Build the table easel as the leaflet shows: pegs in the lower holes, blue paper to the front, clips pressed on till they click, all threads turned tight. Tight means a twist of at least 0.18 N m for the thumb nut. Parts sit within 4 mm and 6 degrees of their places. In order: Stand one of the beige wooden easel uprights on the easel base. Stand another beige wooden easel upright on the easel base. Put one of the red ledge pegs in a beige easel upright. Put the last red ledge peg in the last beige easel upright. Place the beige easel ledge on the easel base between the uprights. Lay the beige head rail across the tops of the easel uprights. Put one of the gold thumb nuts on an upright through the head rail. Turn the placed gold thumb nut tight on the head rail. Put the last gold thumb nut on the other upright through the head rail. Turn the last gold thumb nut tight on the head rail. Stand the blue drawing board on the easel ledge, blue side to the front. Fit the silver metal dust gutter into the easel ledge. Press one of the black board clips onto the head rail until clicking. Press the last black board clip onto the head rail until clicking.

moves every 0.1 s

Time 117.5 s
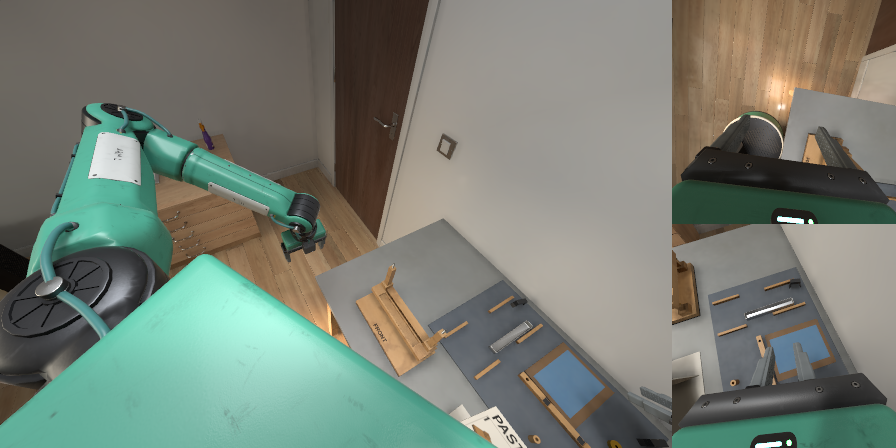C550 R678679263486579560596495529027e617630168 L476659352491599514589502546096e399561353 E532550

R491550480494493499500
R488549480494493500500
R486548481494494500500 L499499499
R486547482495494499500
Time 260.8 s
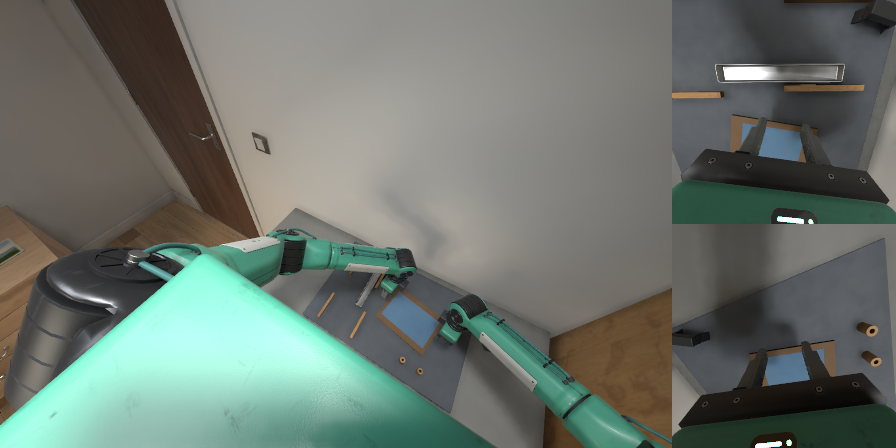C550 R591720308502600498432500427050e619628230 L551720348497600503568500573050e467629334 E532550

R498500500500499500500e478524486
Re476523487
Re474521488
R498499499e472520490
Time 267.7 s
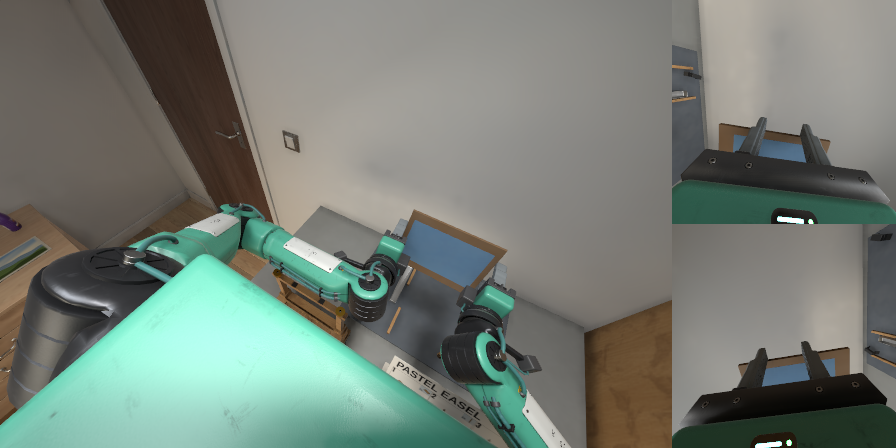C550 R587620313558521579485598484050e610643202 L541619342547521586513402517050e440618346 E532550

B458552499
B457554499
B456555500
B456554500
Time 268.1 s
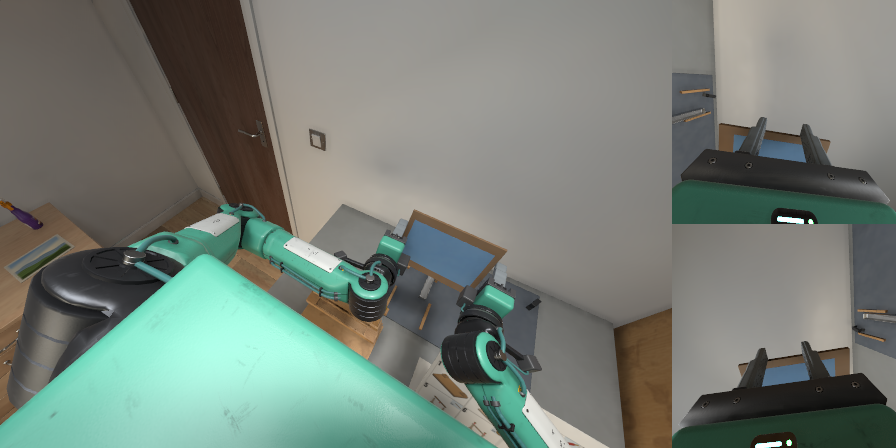C550 R587620313558521578486598484050e607643202 L541619343547521586513402517050e438618345 E532550

B457553500
B459551500
B462548500
B465544499
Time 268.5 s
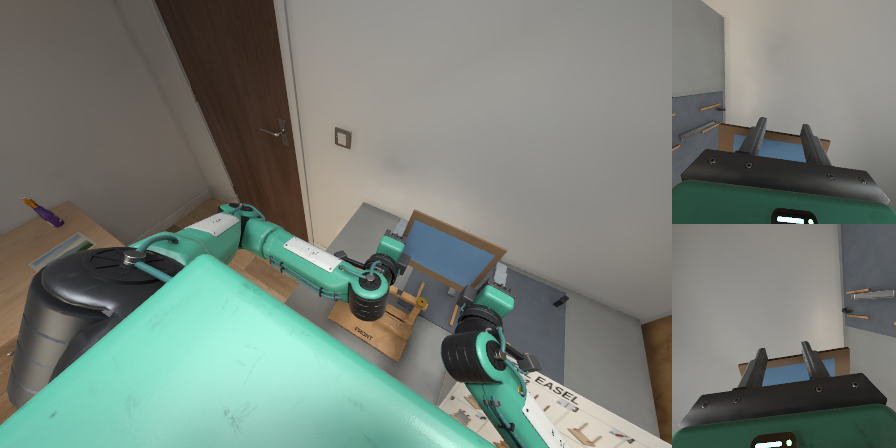C550 R587620314558521578486598484050e607643202 L541619343547521586513402517050e438618346 E532550

B468540499
B472534500
B477528500
B482522500
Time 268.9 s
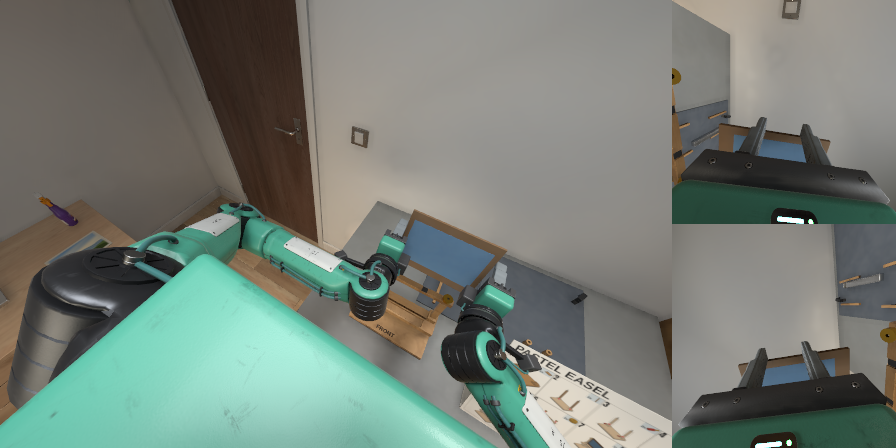C550 R587620314558521578486598484050e610643202 L541619343547521586513402517050e440618346 E532550

B488516500
B493509500
hold
hold
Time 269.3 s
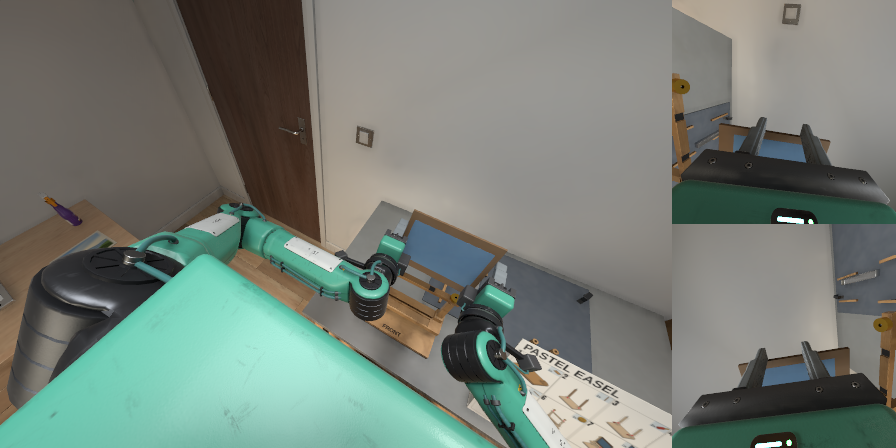C550 R587620314558521578486598484050e607643202 L541620343547521586513402517050e438617345 E532550

hold
hold
hold
hold
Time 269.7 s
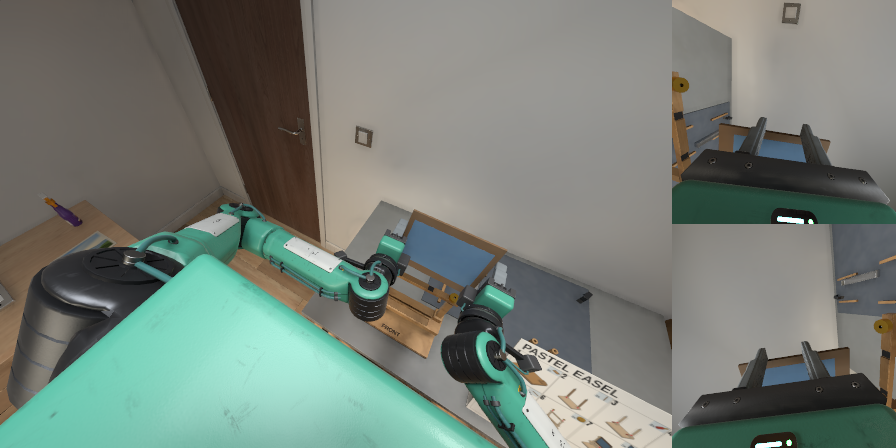C550 R587620314558521578485598484050e607643202 L541619343547521586513402517050e437618345 E532550

hold
hold
hold
hold
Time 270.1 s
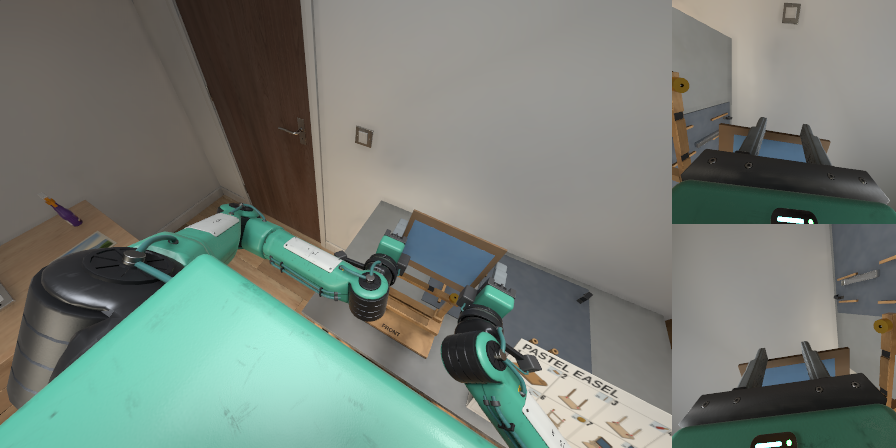C550 R587620314558521578486598484050e607643202 L541619343547521586513402517050e438618345 E532550

hold
R490500501502497499500 L502499492501503498500
R487502499503496498500 L500502491502503497500
R484508498506496496500 L496509490505503495500
